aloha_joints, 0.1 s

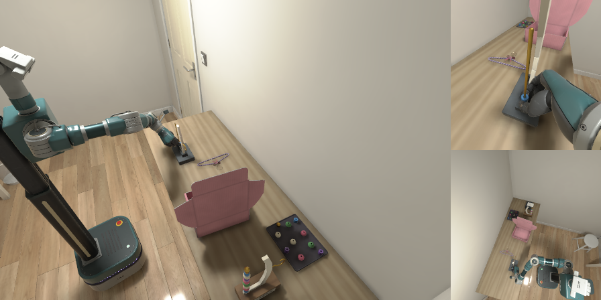R joints 86 5 -121 69 -121 91 1, 653 -63 71, 54 -7 -84, -11 -99 1, 6, tips 15 32 124, 15 62 125, 7 45 63, -10 43 56, -22 42 51. Torso joints 725. Base. Camera 264 -1214 1000, 41 65 -65, 83 -56 -4
[1.497, 0.092, -2.119, 1.204, -2.110, 1.580, 0.022, 0.07, 0.015, 0.032, 0.124, 0.015, 0.062, 0.125, 0.007, 0.045, 0.063, -0.010, 0.043, 0.056, -0.022, 0.042, 0.051, 0.725, 0.000, 0.000, 0.000]

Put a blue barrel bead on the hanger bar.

[1.497, 0.092, -2.119, 1.204, -2.110, 1.580, 0.023, 0.09, 0.015, 0.030, 0.124, 0.015, 0.064, 0.125, 0.007, 0.045, 0.063, -0.010, 0.043, 0.056, -0.022, 0.042, 0.051, 0.725, 0.000, 0.000, 0.000]
